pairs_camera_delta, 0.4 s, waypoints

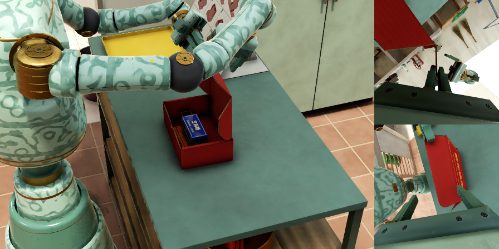R 81 -169 1671, -46 55 70, 89 20 42, 97. L 40 -226 1810, 37 67 -65, 60 -70 -39, 8. Base. Camera 1228, -2 -78 -63

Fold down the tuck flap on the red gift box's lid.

R: position x=+4 y=+55 z=+44 rotation rx=+0.1 ry=+0.1 rz=-0.1 | L: position x=-15 y=+34 z=+24 rotation rx=+10.1 ry=+27.5 rz=-35.2 grip=+1 | base forward=+0 left=+0 turn_left=+0.0
